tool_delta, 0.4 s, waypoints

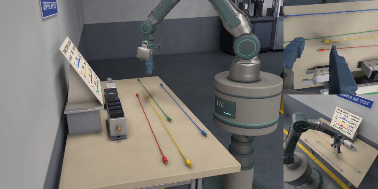R 25 394 1493, -1 100 -8, -18 -8 -98, 71. Base. Camera 554, -1 33 94, 100 4 0

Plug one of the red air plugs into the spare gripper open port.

R476496527497496535461 B500500500
